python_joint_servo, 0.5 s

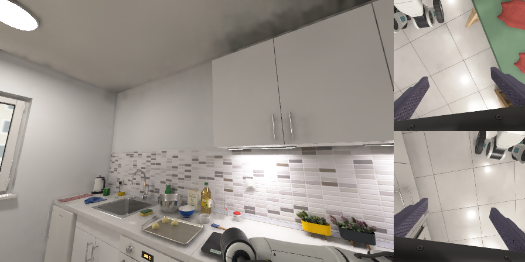R joints 82 82 -73 129 -85 98 -133, 328 -344 978, 0 0 -100, 0 100 0, 128. L joints 93 82 -84 129 -84 97 -133, 330 340 979, 0 0 -100, 0 100 0, 128. Torso joints 369. Base. Head -42 -10. Camera 133 -56 1427, 73 -66 17, -67 -74 0
right.servo_j([1.437, 1.438, -1.267, 2.249, -1.477, 1.715, -2.326])
right.gripper.move(0.128)
left.servo_j([1.626, 1.427, -1.465, 2.246, -1.463, 1.691, -2.316])
left.gripper.move(0.128)
torso.move(0.369)
base.move(0.000, 0.000, 0.000)
head.move(-0.732, -0.174)

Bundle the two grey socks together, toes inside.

right.servo_j([1.436, 1.437, -1.267, 2.248, -1.478, 1.715, -2.327])
left.servo_j([1.626, 1.426, -1.465, 2.244, -1.464, 1.691, -2.316])
base.move(0.162, 0.000, -0.002)
